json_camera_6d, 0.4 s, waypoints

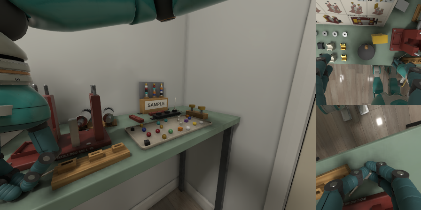R -207 118 161, 0 98 17, -95 5 -32, 0, tips 0 -7 145, 12 3 146, -12 6 147. L -421 -157 97, 0 98 18, 83 -10 55, 126, tips 0 75 145, 12 -74 147, -12 -74 147. Base. Head -34 10. Camera 943, 0 -98 -18
{"right": {"position": [-0.207, 0.118, 0.161], "rotation": [0.321, 0.165, -0.933, -0.947, 0.053, -0.316], "gripper": 0.000, "thumb": [0.000, -0.007, 0.145], "index": [0.012, 0.003, 0.146], "middle": [-0.012, 0.006, 0.147]}, "left": {"position": [-0.421, -0.157, 0.097], "rotation": [-0.564, -0.150, 0.812, 0.826, -0.103, 0.554], "gripper": 0.126, "thumb": [0.000, 0.075, 0.145], "index": [0.012, -0.074, 0.147], "middle": [-0.012, -0.074, 0.147]}, "base": [0.000, 0.000, 0.000], "head": [-0.599, 0.183]}

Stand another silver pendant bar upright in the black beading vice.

{"right": {"position": [-0.207, 0.095, 0.156], "rotation": [0.321, 0.165, -0.933, -0.947, 0.053, -0.316], "gripper": 0.000, "thumb": [0.000, -0.004, 0.144], "index": [0.012, 0.002, 0.145], "middle": [-0.012, 0.002, 0.145]}, "left": {"position": [-0.421, -0.156, 0.097], "rotation": [-0.564, -0.150, 0.812, 0.826, -0.103, 0.554], "gripper": 0.126, "thumb": [0.000, 0.075, 0.145], "index": [0.012, -0.074, 0.147], "middle": [-0.012, -0.074, 0.147]}, "base": [0.000, 0.000, 0.000], "head": [-0.598, 0.183]}
